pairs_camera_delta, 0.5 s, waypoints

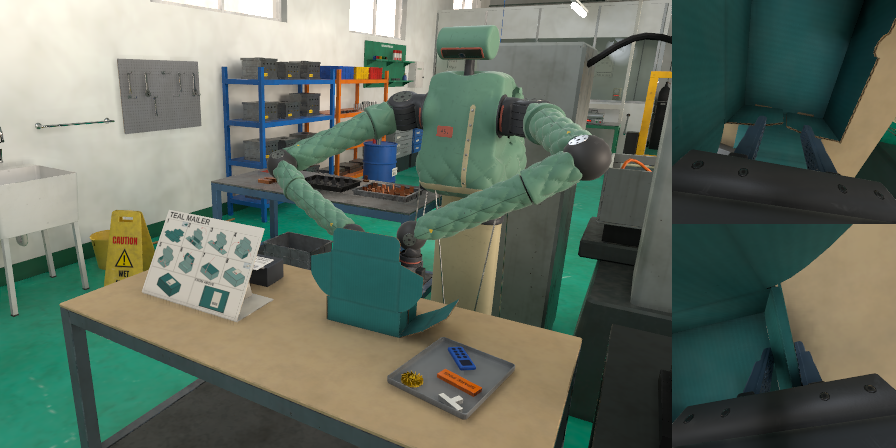R 16 247 1635, -18 98 -6, -89 -14 43, 30. L 216 234 1533, -2 96 28, 49 -23 84, 49. Base. Camera 745, 2 -96 -29

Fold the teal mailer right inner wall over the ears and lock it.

R: position x=-8 y=-4 z=+3 rotation rx=+0.4 ry=+0.0 rz=+0.3 grip=-30 | L: position x=+1 y=+8 z=+2 rotation rx=+0.2 ry=+0.0 rz=+0.0 grip=-1 | base forward=+0 left=+0 turn_left=+0.0
